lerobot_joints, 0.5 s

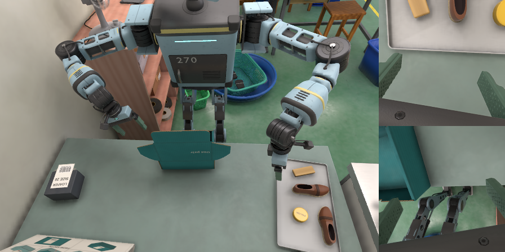R joints 98 72 -91 120 95 -67 43, 401 -278 508, 5 35 -94, 5 -94 -35, 110. L joints 118 45 -121 91 87 -73 119, 529 346 476, 6 21 -98, 96 -29 -1, 100. Torso joints 479. Base. Camera 955 105 1280, -60 -13 -79, -10 99 -9
{"right_j1.pos": 98.1, "right_j2.pos": 71.6, "right_j3.pos": -91.1, "right_j4.pos": 119.6, "right_j5.pos": 95.5, "right_j6.pos": -66.6, "right_j7.pos": 42.8, "right_grip.pos": 100, "left_j1.pos": 117.8, "left_j2.pos": 45.3, "left_j3.pos": -121.1, "left_j4.pos": 90.9, "left_j5.pos": 86.7, "left_j6.pos": -73.2, "left_j7.pos": 119.0, "left_grip.pos": 91, "t1.pos": 479.2, "forward.pos": 0.0, "left.pos": 0.0, "turn_left.pos": 0.0}

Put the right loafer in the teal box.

{"right_j1.pos": 98.1, "right_j2.pos": 71.6, "right_j3.pos": -91.1, "right_j4.pos": 119.6, "right_j5.pos": 95.5, "right_j6.pos": -66.5, "right_j7.pos": 42.8, "right_grip.pos": 100, "left_j1.pos": 113.0, "left_j2.pos": 41.4, "left_j3.pos": -119.0, "left_j4.pos": 73.5, "left_j5.pos": 91.2, "left_j6.pos": -74.9, "left_j7.pos": 124.0, "left_grip.pos": 91, "t1.pos": 479.3, "forward.pos": 0.0, "left.pos": 0.0, "turn_left.pos": 0.0}
